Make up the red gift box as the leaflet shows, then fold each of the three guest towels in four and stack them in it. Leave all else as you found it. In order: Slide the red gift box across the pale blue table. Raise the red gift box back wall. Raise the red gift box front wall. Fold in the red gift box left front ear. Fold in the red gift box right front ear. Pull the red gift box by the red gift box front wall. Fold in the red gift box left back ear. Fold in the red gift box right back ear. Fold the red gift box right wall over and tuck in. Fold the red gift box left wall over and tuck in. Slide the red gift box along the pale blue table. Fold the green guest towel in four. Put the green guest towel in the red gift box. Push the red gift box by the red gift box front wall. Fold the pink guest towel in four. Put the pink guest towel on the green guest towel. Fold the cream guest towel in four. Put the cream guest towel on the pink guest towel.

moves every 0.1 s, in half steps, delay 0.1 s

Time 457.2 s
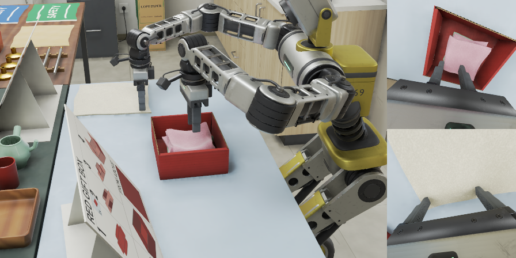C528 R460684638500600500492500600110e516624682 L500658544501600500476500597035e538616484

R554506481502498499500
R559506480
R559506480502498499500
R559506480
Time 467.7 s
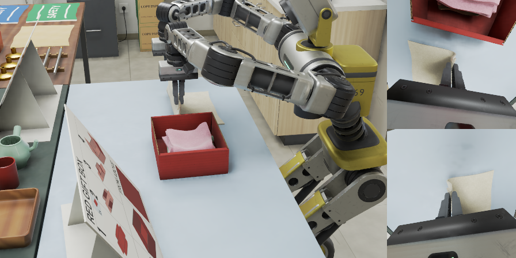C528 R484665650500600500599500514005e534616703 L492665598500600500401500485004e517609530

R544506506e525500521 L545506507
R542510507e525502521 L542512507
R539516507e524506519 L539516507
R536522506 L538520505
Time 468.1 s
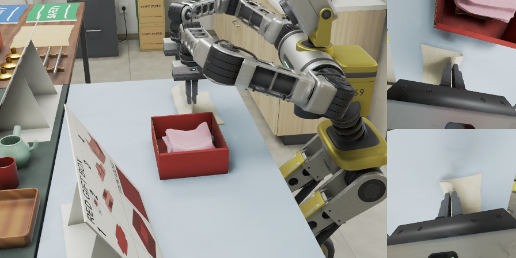C528 R494668652500600500599500514005e539617708 L502668600500600500401500485004e517608529

R534524506 L535524505
R529528504 L531528503
R527532504 L527532504e498502504
R523536502 L522536505
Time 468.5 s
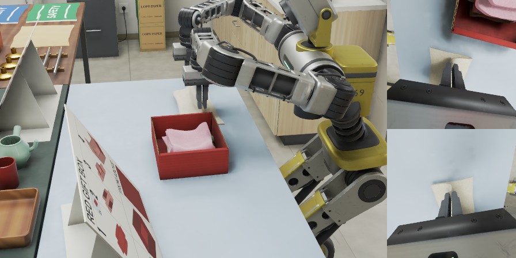C528 R500673653500600500599500514005e543620711 L509673600500600500401500485004e517609529

R518536503 L518536503
R513530503 L514530501
R507522502 L508520501
L503512500
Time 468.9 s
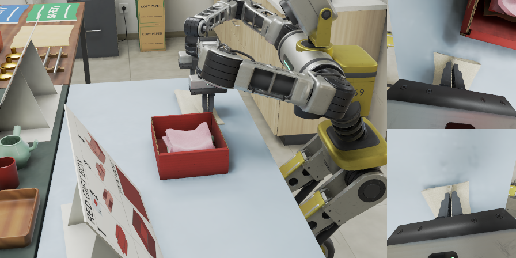C528 R504680653500600500599500514005e544623712 L512680601500600500401500485004e516611530

R500504500
L500500500
hold
hold
hold
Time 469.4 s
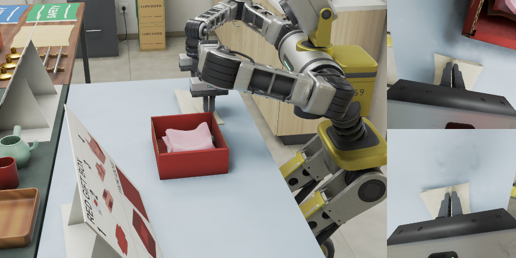C528 R504681653500600500599500514005e544623712 L512680601500600500401500485004e516612530

hold
hold
L499502498
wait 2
L500500500
hold
R502500499500500500528 L500500500500500500528
R506500501 L504498502
R510498502500500500540 L510498502500500500540
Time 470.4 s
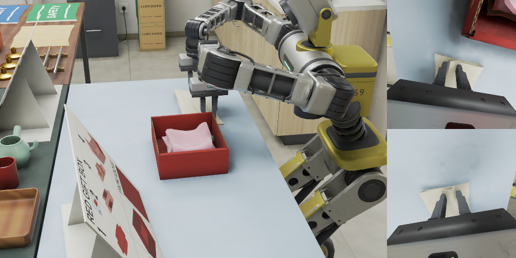C528 R504681653500600500599500515033e545623713 L513680601501600500401501485032e516612530

R515494503500500500540 L517496502500502500540
R518494503500500500513 L520494502500502500513
R513496503 L513494503
L504498502
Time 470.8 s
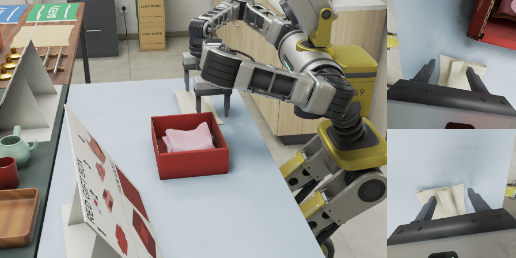C528 R507679654500600500599500515075e547623714 L516679601500600500401500486074e516611530

hold
hold
R500506500 L500506500500498500500
R500512500500500500497 L501510502500498500497
R506510501 L507510502
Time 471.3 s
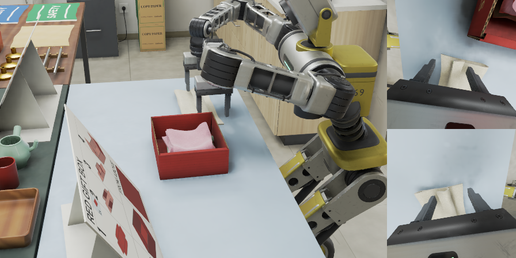C528 R507681654500600500599500515074e547624714 L516680601500600500401500485071e516611531

R514504501500500500496 L514506501500500500497
R517500502 L517504502
R515500503500500500497 L515502503500500500497
R518500503 L515500503
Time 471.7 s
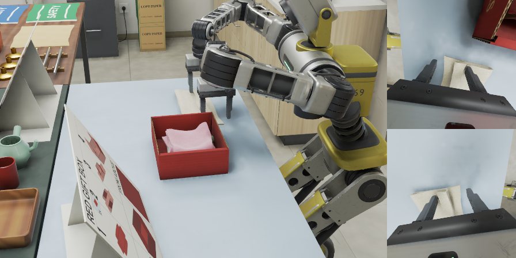C528 R510681654500600500599500515067e549625715 L519681602500600500401500485065e516611531

R518500503500500500497 L518500503
R517500502 L518500503
R515502503500500500497 L515500503500500500496
R518500503 L517500502
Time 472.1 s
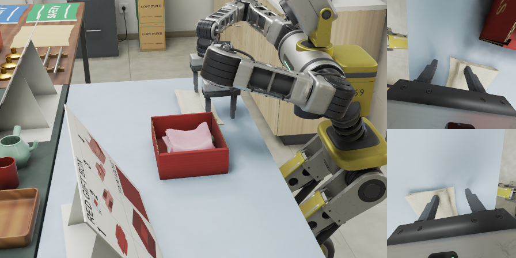C528 R514681655500600500599500515061e551625716 L523681602500600500401500485061e516611532

R518500503499500498496 L518498503500500500496
R517500502 L517498504
R517498502500500500497 L515498503500500500497
R517496504 L517498502
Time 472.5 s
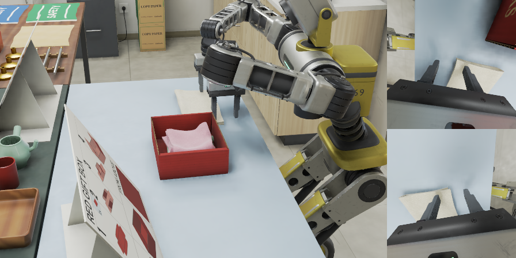C528 R518681655500600500599500515054e554626718 L526681603500600500401500485054e516610534

R515496503 L517496502
R508498501
hold
R500500500 L500500500
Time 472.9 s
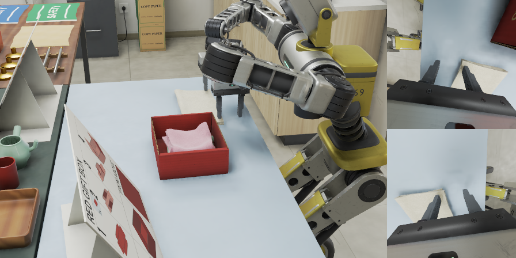C528 R520681656500600500599500515054e556627718 L529681603500600500401500485054e516609534

hold
hold
R500494503500500500503 L498482504500506500500
R499486508500500500507 L494466508500516500500
R497480513 L487470513500524500500
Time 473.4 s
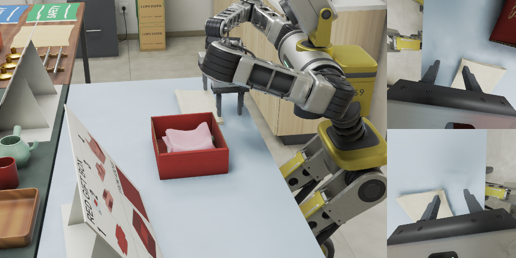C528 R520679656500600500599500515061e557627719 L528677604500600500400500491054e517608534

R497476515500500500504 L483482517500530500500
R497474518 L483492520500534500500
R497474518500500500505 L481498521500536500500
R494478521 L480500519500534500500
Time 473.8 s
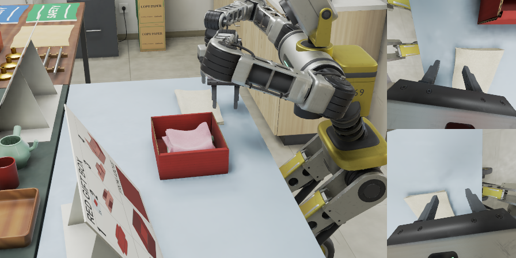C528 R519674660500600500599500515070e560627720 L524674608500600500401500515054e516610537

R494482524502500499505 L480500519500534500500
R492484528 L478500521500534500500
R492486528500500500504 L478502521500534500500
R492488528 L480502519500534500500
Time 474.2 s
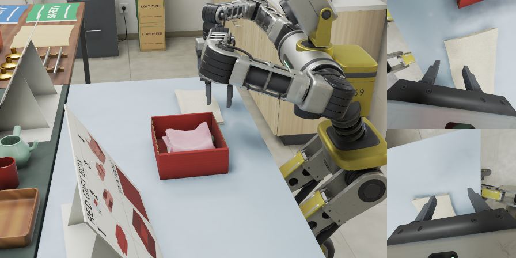C528 R518670666500600500599500515079e563627721 L520675613501600500409501540054e515613541

R492488528500500500505 L481500521501534502500
R490488529 L481500521501534502500
R490488529500500500505 L480500519500534500500
R492488528 L480500519500534500500
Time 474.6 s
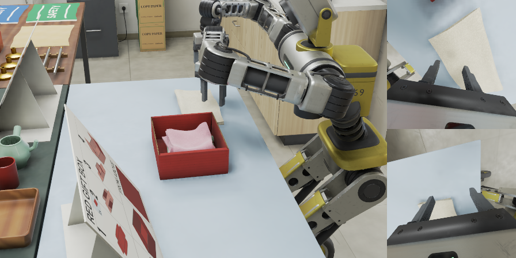C528 R515667673500600500599500515089e566629721 L515675618501600500424501565054e515615545

R492488528500500500505 L480500519500534500500
R490488529 L480502519500534500500
R491488530500500500504 L480502519500534500500
R492488528 L479500522500534500500
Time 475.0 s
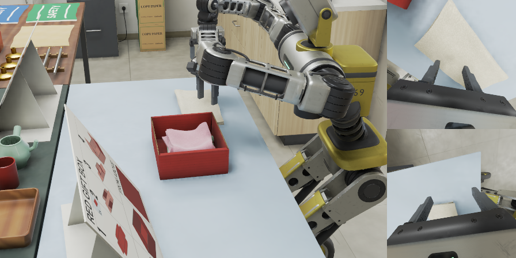C528 R514665678500600499599500515098e568629722 L511675621501600500441501581054e515617550

R492488528502500499505 L479500522501534502500
R492488528 L480502519501536502500
R492488528501500502505 L480500519500534500500
R490488529 L480500519500534500500
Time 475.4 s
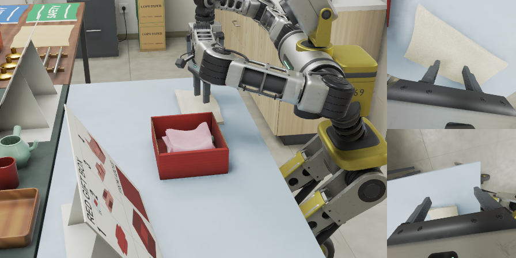C528 R512662684500600500599500515108e569630722 L506675626500600500464500593054e516619555

R492488528500500500500 L481500518500534500500
R492490522 L484500516500528500500
R496494517 L489500512500518500500
L495500507500510500500
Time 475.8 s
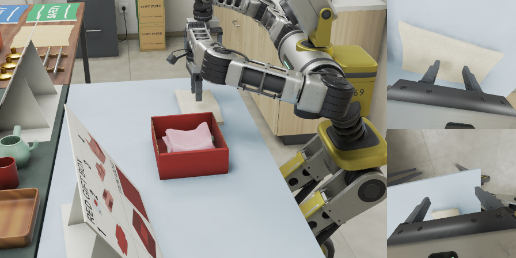C528 R510660689500600500599500515108e569630722 L503675629501600500484501599054e516620559

hold
R500500500
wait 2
L500514500501500502505
L501528502501500502508
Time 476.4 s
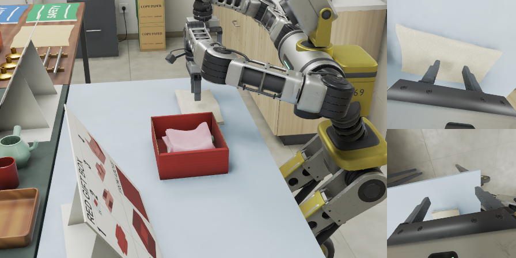C528 R510660690500600500599500515108e569630722 L503675630500600500485500599054e516621559

L503534503
L503530503
L503518500
hold
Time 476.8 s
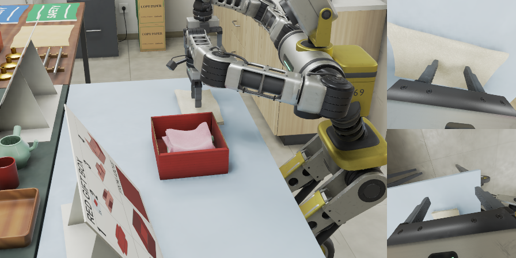C528 R510660690500600500599500515108e569630722 L504682630500600500485500599062e516624559

L500500500
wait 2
L500502500
L500506500
L500508500
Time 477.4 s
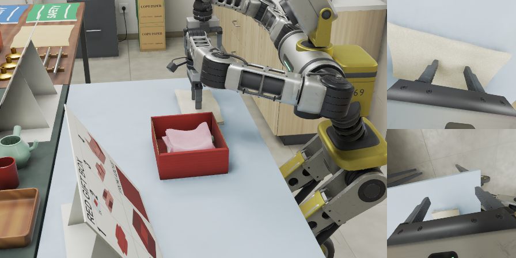C528 R510660690500600500599500515108e569630722 L504682630500600500485500599062e516624559

L500508500
L500508500
L500508500
hold
